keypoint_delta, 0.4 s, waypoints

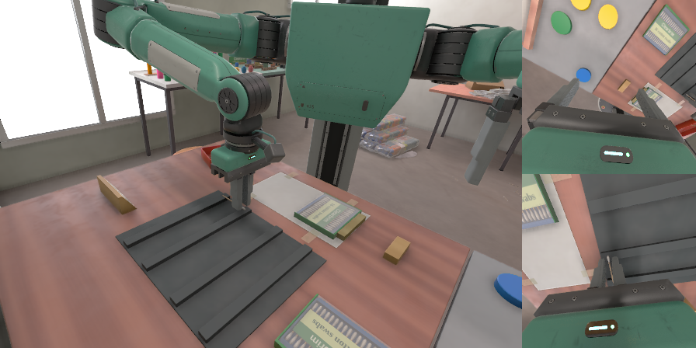R -21 321 461, 0 100 0, -69 0 -72, 13. L 310 138 257, 0 100 0, -94 0 35, 110. Camera 351, 3 49 87, 100 -6 0

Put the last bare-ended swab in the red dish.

R499506500501501500501501499 L500500500
